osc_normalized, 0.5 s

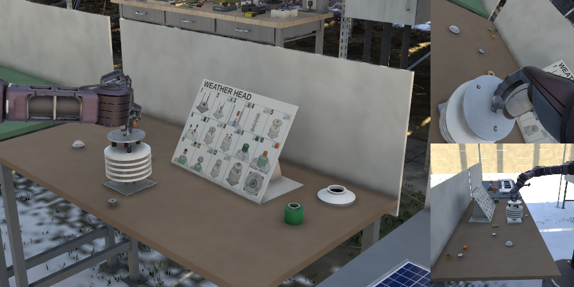R 586 -184 181, 3 1 -100, 95 32 3, 12, tips 13 24 105, 21 50 105, 4 49 105, -9 36 47, -18 35 43. Base. Camera -741 -1252 791, 81 46 -36, 49 -87 -1

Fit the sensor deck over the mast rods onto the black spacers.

[0.004, 0.000, -0.098, 0.000, 0.000, 0.000, 1.00, 0.000, 0.000, 0.000, 0.000, 0.000, 0.000, 0.000, 0.000, 0.000, 0.000, 0.000, 0.000, 0.000, 0.000, 0.000, 0.000, 0.000, 0.000]
